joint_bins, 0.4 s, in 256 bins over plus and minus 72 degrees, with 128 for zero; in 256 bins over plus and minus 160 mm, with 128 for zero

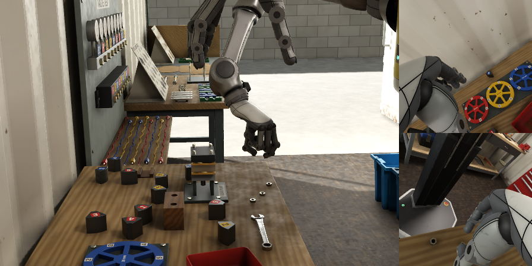R joints 84 68 -128 106 -39 45 54, 401 -257 939, 0 1 -100, -71 71 0, 10, tips 17 32 122, 18 70 123, 7 47 80, -11 43 71. L joints 85 102 -67 122 -92 67 -136, 499 342 1266, 0 0 -100, -100 0 0, 104, tips 9 10 133, 25 -112 135, 6 -113 135, -11 -113 131. Torso joints 834. Base. Camera 571 1071 1349, -1 -97 -25, -100 2 -2

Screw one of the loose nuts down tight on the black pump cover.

121 120 130 121 120 131 119 25 128 128 128 128 128 128 128 128 128 128 128 128 128 128 128 128 128 128 128 255 128 128 128 128 128 128 128 128 128 128 128 128 128 128 128 128
